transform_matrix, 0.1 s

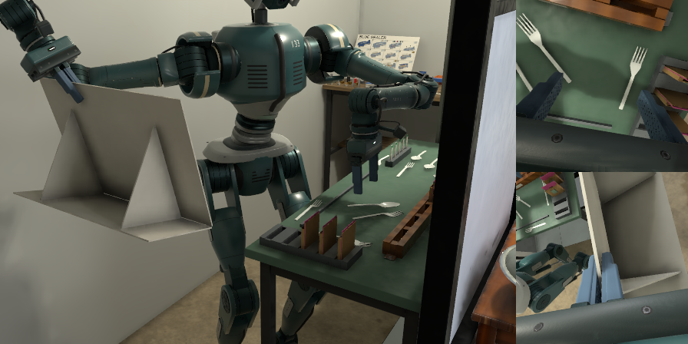R 259 -557 392, 37 46 -81, 47 -84 -26, 3. L 449 78 138, 7 5 -100, 50 -87 0, 90. Base. Camera 1429 -716 623, -84 42 -34, 45 89 -1
right matrix: 0.800 0.475 0.366 0.259 0.290 -0.841 0.457 -0.557 0.525 -0.260 -0.811 0.392; gripper: 0.003
left matrix: 0.863 0.499 0.073 0.449 0.497 -0.867 0.046 0.078 0.087 -0.003 -0.996 0.138; gripper: 0.090
base: 0.000 0.000 0.000

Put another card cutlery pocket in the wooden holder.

right matrix: 0.797 0.477 0.371 0.259 0.288 -0.839 0.461 -0.557 0.531 -0.261 -0.806 0.393; gripper: 0.000
left matrix: 0.866 0.495 0.075 0.455 0.494 -0.869 0.040 0.025 0.085 0.002 -0.996 0.135
